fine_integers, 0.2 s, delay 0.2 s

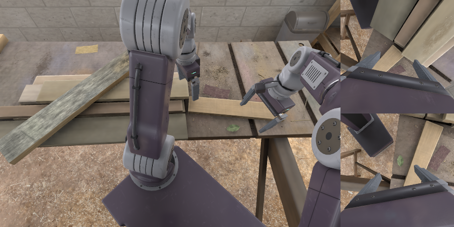R 444 68 137, -8 9 -99, 38 92 6, 110. L 371 324 149, 10 -10 -99, 38 92 -5, 110. Camera -10 49 709, 37 36 -86, 70 -71 0
44439,6820,13686,-5806,-29894,-1199,11000,37067,32364,14924,5818,29652,-1133,11000

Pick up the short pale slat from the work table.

47208,9153,10947,-9771,-28108,-2151,11000,40294,28031,14974,9665,27667,-1995,11000
